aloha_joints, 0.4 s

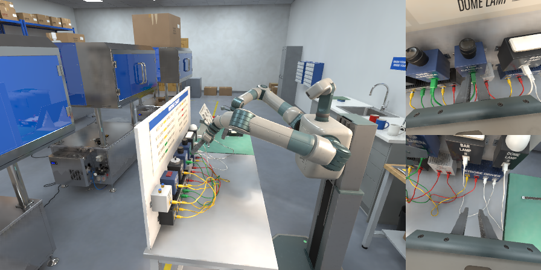R joints 126 56 -118 123 -90 73 65, 574 -305 1056, 34 0 -94, 0 -100 0, 30. L joints 111 1 -115 83 -106 64 90, 758 -91 1023, 62 -1 -79, -1 -100 0, 15. Torso joints 678. Base. Camera 541 1183 1623, 11 -93 -35, -99 -12 0
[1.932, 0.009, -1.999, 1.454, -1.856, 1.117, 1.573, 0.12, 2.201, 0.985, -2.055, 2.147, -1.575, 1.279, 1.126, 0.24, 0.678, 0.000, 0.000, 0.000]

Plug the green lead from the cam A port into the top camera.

[1.933, 0.008, -1.998, 1.456, -1.853, 1.120, 1.573, 0.26, 2.201, 0.985, -2.055, 2.147, -1.575, 1.279, 1.126, 0.24, 0.678, 0.000, 0.000, 0.000]
